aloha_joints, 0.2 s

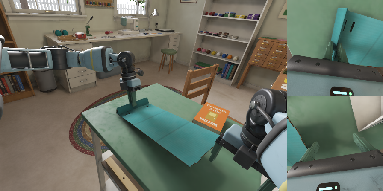R joints 117 47 -84 86 -93 93 -140, 580 -304 82, 1 0 -100, -1 -100 0, 104. L joints 102 35 -71 84 -94 84 -136, 585 157 31, 0 -30 -95, -2 -95 30, 14. Torso joints 356. Base. Camera 245 -307 429, 56 64 -52, 78 -62 7
[1.780, 0.606, -1.234, 1.462, -1.637, 1.466, -2.366, 0.13, 2.041, 0.818, -1.464, 1.504, -1.622, 1.620, -2.452, 0.95, 0.356, 0.000, 0.000, 0.000]

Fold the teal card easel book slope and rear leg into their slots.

[1.786, 0.597, -1.244, 1.458, -1.647, 1.474, -2.358, 0.06, 2.022, 0.798, -1.470, 1.508, -1.635, 1.602, -2.429, 0.95, 0.356, 0.000, 0.000, 0.000]
